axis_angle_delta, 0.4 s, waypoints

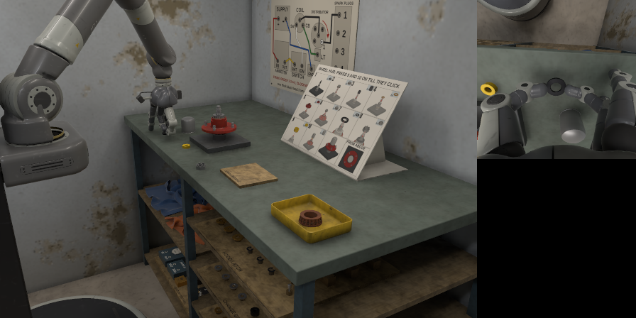R 525 301 22, 0 0 -100, 6 100 0, 30, tips 0 -28 158, 30 102 173, 0 25 160, -30 102 173. Base. Camera -48 -1168 484, 48 80 -35, 85 -52 -1

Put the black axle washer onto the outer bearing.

position: 0.4 -0.5 2.2; gripper: 1.5; thumb: 0.0 1.0 -0.4; index: 0.0 0.2 -0.1; middle: 0.0 -1.5 -0.7; ring: 0.0 0.2 -0.1
base: 0.0 0.0 0.0
